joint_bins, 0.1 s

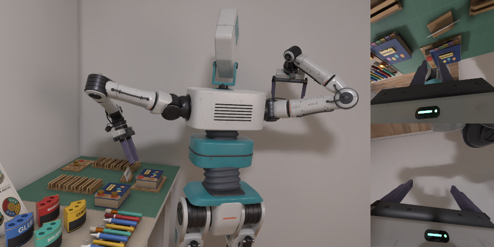R joints 73 135 5 134 -44 109 -120, 151 -391 475, 46 -33 -82, 58 81 1, 128. L joints 30 108 -54 121 120 -72 -115, 218 380 131, -25 -38 -89, 84 -54 0, 36. Torso joints 399. Base. Camera -1095 462 561, 95 -24 -17, -23 -97 6

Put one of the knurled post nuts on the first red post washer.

128 128 128 128 128 128 128 255 129 127 129 113 137 127 137 71 128 128 128 128
